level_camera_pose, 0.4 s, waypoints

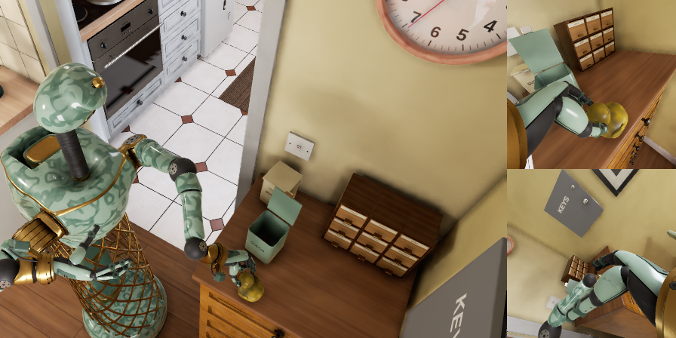R -214 815 395, 64 -5 76, 74 27 -61, 81, tips 13 -10 103, 18 89 104, 3 90 105. L 98 1063 440, 33 87 -37, -74 -1 -68, 22, tips 13 -15 105, 13 -62 105, 5 -37 54. Camera 1145, 9 79 61, 99 -11 0
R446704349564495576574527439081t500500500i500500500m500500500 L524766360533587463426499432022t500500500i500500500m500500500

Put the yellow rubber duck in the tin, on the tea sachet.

L525747372523593471415504447007t501485498i502515497m500499498
